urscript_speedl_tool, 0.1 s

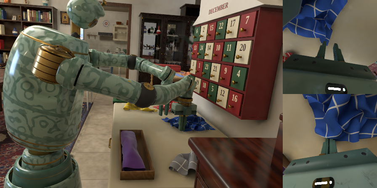R 215 356 915, -1 100 -1, 96 2 27, 2. L 138 328 1047, -1 100 -1, -89 -1 -46, 24. Base. Camera 1118, 1 21 98, 100 -6 0

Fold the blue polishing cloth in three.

speedl(in_tool([0.000, 0.000, 0.000, 0.00, 0.00, 0.00]), a=5) # right
rq_move(248) # right
speedl(in_tool([-0.012, -0.019, 0.032, 0.21, 0.01, 0.24]), a=5) # left
rq_move(202) # left
set_base([0.000, 0.000, 0.00])
